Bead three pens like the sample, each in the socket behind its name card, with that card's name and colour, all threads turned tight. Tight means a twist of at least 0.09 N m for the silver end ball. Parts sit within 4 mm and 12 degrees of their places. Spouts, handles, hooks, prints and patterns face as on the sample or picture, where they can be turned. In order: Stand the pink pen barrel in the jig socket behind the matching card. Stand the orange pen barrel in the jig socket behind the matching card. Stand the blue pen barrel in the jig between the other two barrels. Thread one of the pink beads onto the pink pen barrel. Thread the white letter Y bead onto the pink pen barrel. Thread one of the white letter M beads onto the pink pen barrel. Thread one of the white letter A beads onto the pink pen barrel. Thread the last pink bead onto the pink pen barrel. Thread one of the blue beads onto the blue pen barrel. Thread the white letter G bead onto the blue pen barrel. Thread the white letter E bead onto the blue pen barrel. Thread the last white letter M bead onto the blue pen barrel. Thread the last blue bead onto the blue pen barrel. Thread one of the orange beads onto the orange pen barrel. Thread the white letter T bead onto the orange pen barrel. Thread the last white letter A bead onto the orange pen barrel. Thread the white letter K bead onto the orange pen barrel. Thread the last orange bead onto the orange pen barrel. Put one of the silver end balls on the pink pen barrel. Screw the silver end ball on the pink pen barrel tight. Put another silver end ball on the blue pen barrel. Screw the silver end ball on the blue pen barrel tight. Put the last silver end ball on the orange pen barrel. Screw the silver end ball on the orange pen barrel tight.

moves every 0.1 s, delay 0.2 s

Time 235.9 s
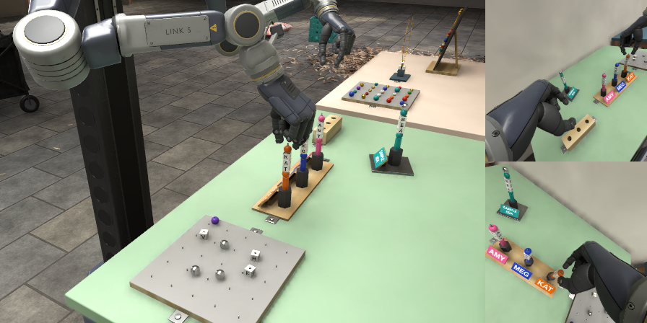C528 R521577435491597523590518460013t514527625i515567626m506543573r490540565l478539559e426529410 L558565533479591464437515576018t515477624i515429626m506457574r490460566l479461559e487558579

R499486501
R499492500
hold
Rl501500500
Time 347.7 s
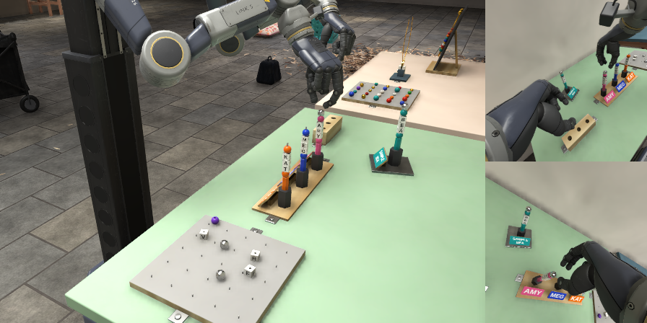C528 R542570472500600500572500431022t515528624i523566625m506566626r490540566l479540559e458544450 L559565534479591464436515576018t515477624i515429626m506457574r490460566l479461559e487558579

R472500455500493500500e463514486
R472502455500493501500e462513490
R473504455500493500500e463512495
R473505454500493500500e464511499
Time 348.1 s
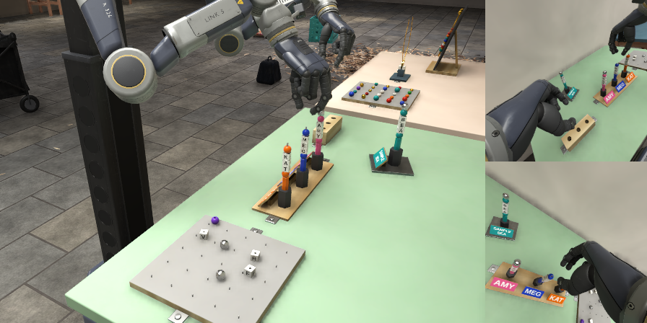C528 R531568452500600500579500439022t515528624i523566625m506566626r490540566l479540559e443550442 L558564533479591464437515576018t515477624i515429626m506457574r490460566l479461559e487558579

R472506454500493500500e467509502
R472508454500494500500e471507503
R473510455500494500500
R473511456499493500500
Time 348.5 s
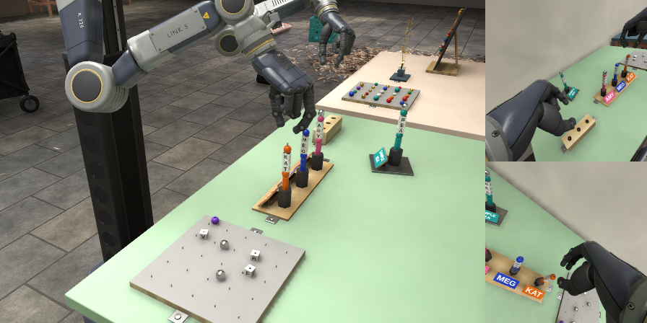C528 R518571430500600501586500448022t515528624i523566625m506566626r490540566l479540559e424556441 L558564534479591464437515576018t515477624i515429626m506457574r490460566l479461559e487558579

R473512456499493500500
R473514456500493500500
R473516456500493501500
R474518457499493501500
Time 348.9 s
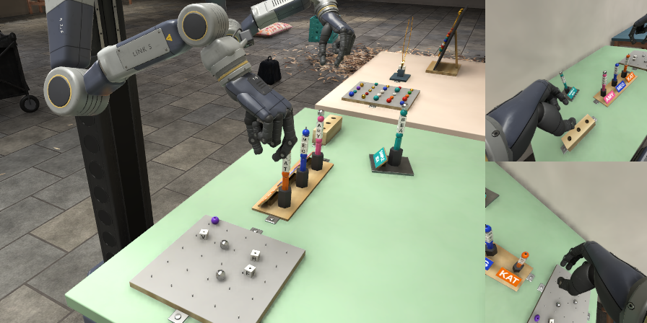C528 R507576410500600501590500457022t515528624i523566625m506566626r490540566l479540559e416558443 L558565533479591464437515576018t515477624i515429626m506457574r490460566l479461559e487558579

R475521459499493500500
R476525461500493500500e490496490
R478529464500493500500e491494488
R481535469500494500500
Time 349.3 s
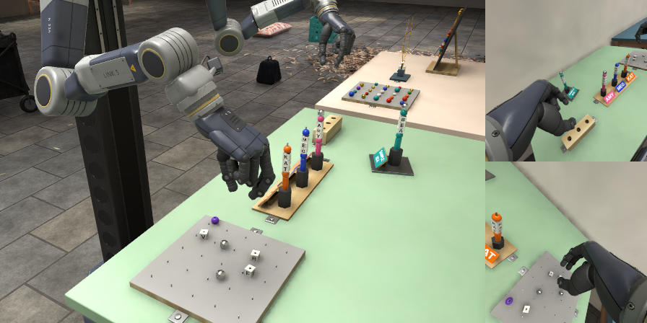C528 R498583394500600500594500466022t515528624i523566625m506566626r490540566l479540559e413557442 L558564533479591464437515576018t515477624i515429626m506457574r490460566l479461559e487558579

R485539477500494500500
R490534487499495500500
R495525495499496500500
R499515499
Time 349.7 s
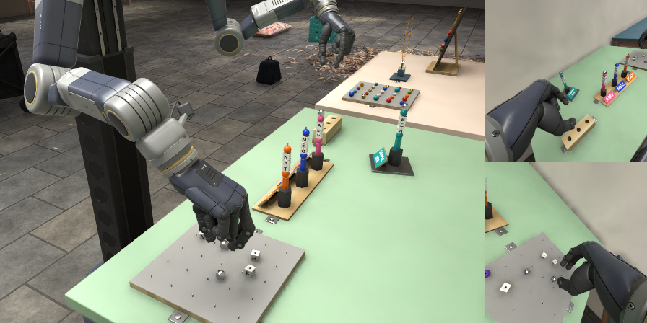C528 R490598380500600501597501475023t515528624i523566625m506566626r490540566l479540559e410555437 L558564533479591464437515576018t515477624i515429626m506457574r490460566l479461559e487558579

R500507500
hold
hold
hold
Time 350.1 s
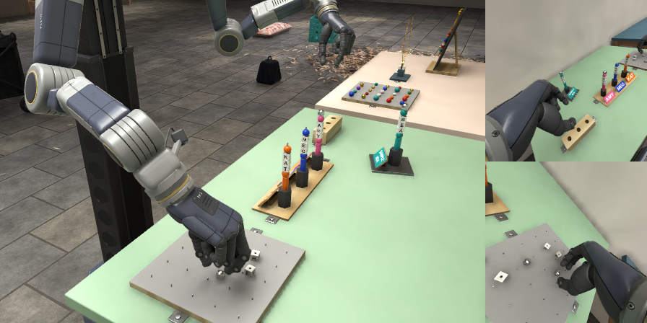C528 R489606378499600500598501478023t515528624i523566625m506566626r490540566l479540559e411555437 L558564533479591464437515576018t515477624i515429626m506457574r490460566l479461559e487558579

hold
hold
R500499502
hold
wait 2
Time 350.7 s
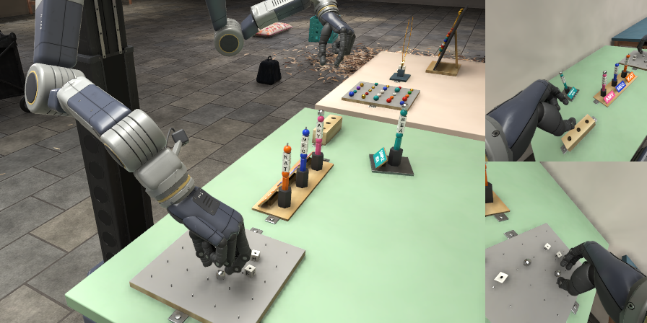C528 R489606379499600500598501478023t515528624i523566625m506566626r490540566l479540559e411555437 L558564533479591464437515576018t515477624i515429626m506457574r490460566l479461559e487558579

R499504502
R499508502
R499511502500500499500
R499510501
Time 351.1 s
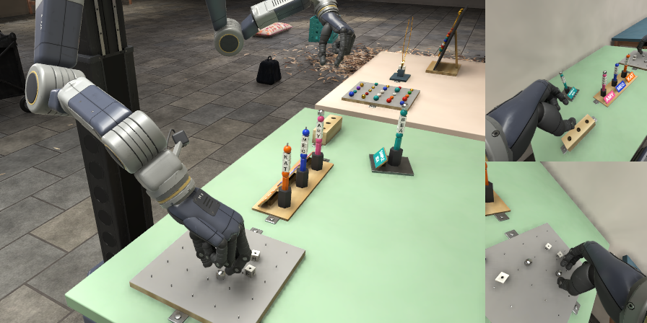C528 R489608379499600500598501478023t515528624i523566625m506566626r490540566l479540559e411555438 L558564533479591464437515576018t515477624i515429626m506457574r490460566l479461559e487558579

R499508500
R499505500
hold
hold
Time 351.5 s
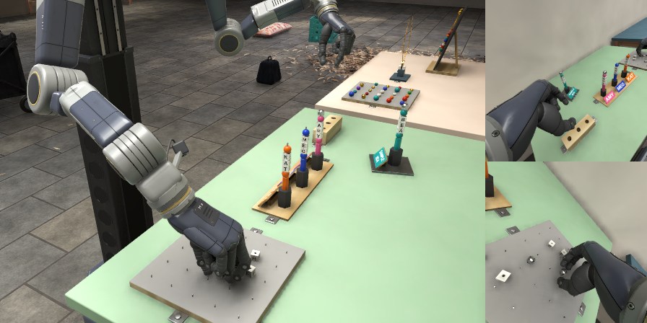C528 R489612379500600501598500478023t515528624i523566625m506566626r490540566l479540559e411555438 L558564533479591464437515576018t515477624i515429626m506457574r490460566l479461559e487558579

hold
R499499500t500505500i500495500m500494500
hold
Ri500495500m500494500
Rt500504500i500495500m500494500
Rt500504500i500495500m500494500
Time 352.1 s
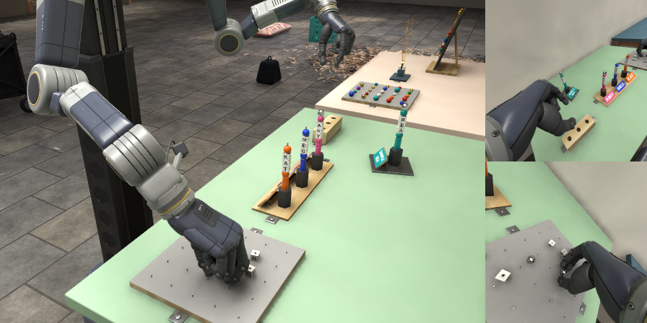C528 R489612379500600500598500478014t515532624i523561625m506561626r490540566l479540559e411555438 L558564533479591464437515576018t515477624i515429626m506457574r490460566l479461559e487558579

Rt500504500i500494500m500494500
Rt500499500i500494500m500500499
R499500500t500504499i500498499m500497498
Rt501509498m500496498r500500498l500500498
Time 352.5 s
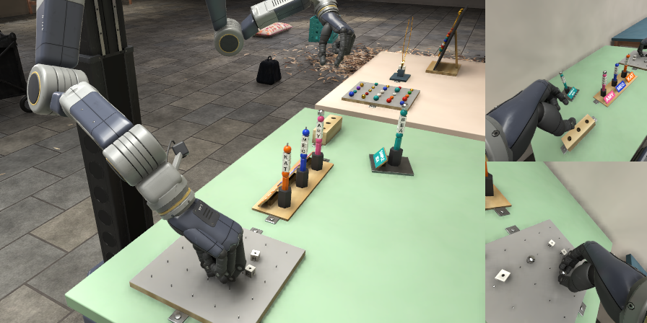C528 R489612379500600500598500478008t515534625i524557626m506556626r490540566l479540559e411555438 L558564533479591464437515576018t515477624i515429626m506457574r490460566l479461559e487558579

Rt501507498m500497499r500500497
Rl500500497
Ri499498499r500500497
Rr500501498l500500498
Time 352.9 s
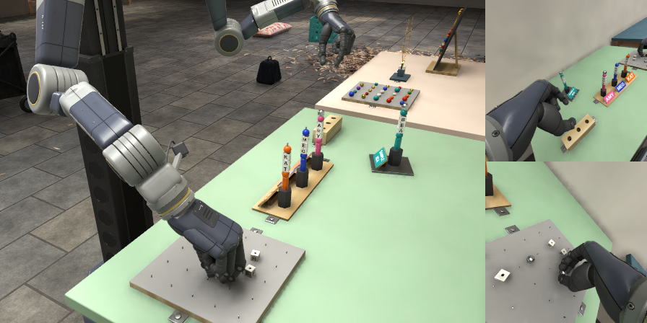C528 R489612379500600500598500478006t515535625i524557626m506556626r490540564l479540558e411555438 L558564533479591464437515576018t515477624i515429626m506457574r490460566l479461559e487558579

hold
R500499501
R500496500r499501499
R499491501
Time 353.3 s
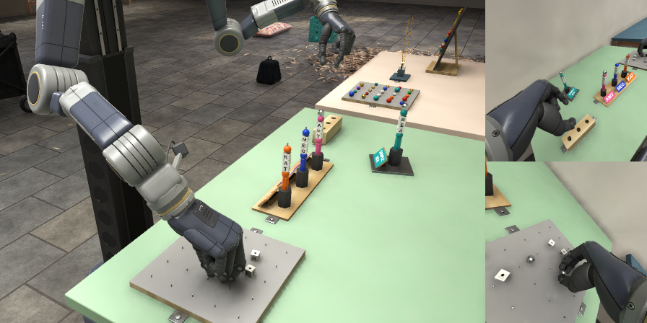C528 R489612379500600500598500478007t515535624i524557625m506556626r491540562l479540556e411555438 L558564533479591464437515576018t515477624i515429626m506457574r490460566l479461559e487558579

R500482502500498500500
R502475505500496500500
R507466512500493500500
R512460520500491500500e499496492
